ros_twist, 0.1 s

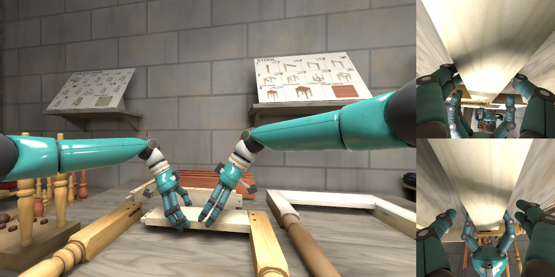R 621 109 751, -3 53 -85, -100 -7 0, 103, tips 0 -61 145, 12 60 147, -12 60 147. L 615 177 725, 4 -53 -85, 100 9 -1, 74, tips 0 47 145, 12 -44 147, -12 -45 147. Base. Head 12 0. Camera 181 19 959, 98 21 -1, 21 -98 0

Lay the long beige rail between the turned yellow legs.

right_twist: {linear: {x: 0.001, y: -0.005, z: -0.054}, angular: {x: 0.00, y: 0.00, z: 0.00}}
right_gripper: {position: 0.104}
right_thumb: {thumb_x: 0.000, thumb_y: 0.000, thumb_z: 0.000}
right_index: {index_x: 0.000, index_y: 0.000, index_z: 0.000}
right_middle: {middle_x: 0.000, middle_y: 0.000, middle_z: 0.000}
left_twist: {linear: {x: 0.000, y: 0.000, z: 0.000}, angular: {x: 0.00, y: 0.00, z: 0.00}}
left_gripper: {position: 0.060}
left_thumb: {thumb_x: 0.000, thumb_y: 0.000, thumb_z: 0.000}
left_index: {index_x: 0.000, index_y: 0.000, index_z: 0.000}
left_middle: {middle_x: 0.000, middle_y: 0.000, middle_z: 0.000}
cmd_vel: {linear: {x: 0.000, y: 0.000}, angular: {z: 0.00}}
head: {pan: 0.00, tilt: 0.00}
